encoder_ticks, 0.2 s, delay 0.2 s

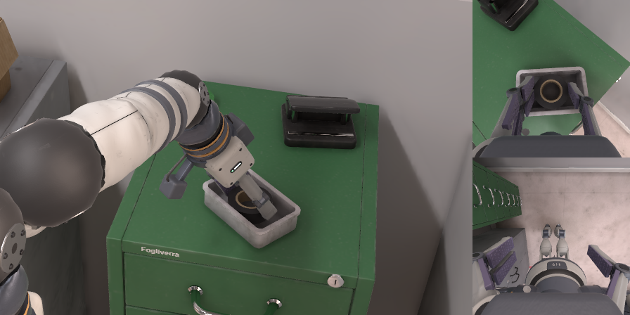R joints 154 8 92 86 -44 -100 84, 280 27 185, 0 0 -100, 0 -100 0, 120. L joints 149 -8 -68 106 78 -45 -51, 400 545 42, 36 38 -85, 72 -69 0, 61. Torso joints 403. Camera 467 -279 736, -9 79 -61, 99 16 6
3804,2133,3098,3023,1548,909,2998,120,3739,1956,1270,3250,2935,1534,1470,61,403

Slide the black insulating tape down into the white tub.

3804,2133,3098,3023,1549,909,2998,120,3735,1962,1284,3258,2953,1550,1453,50,403
